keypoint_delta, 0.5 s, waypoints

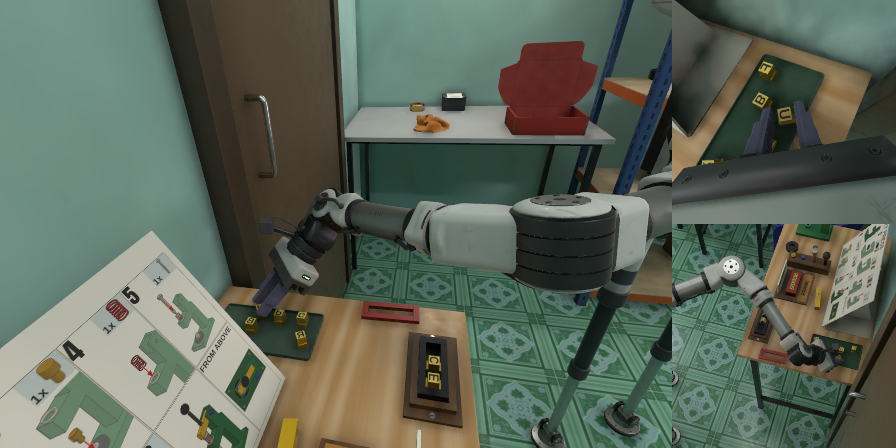R -168 457 506, -66 70 -29, -41 -1 91, 26. Base. Camera 491, -3 50 87, 100 6 0

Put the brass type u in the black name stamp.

R500489500489500524511500476 B500501500
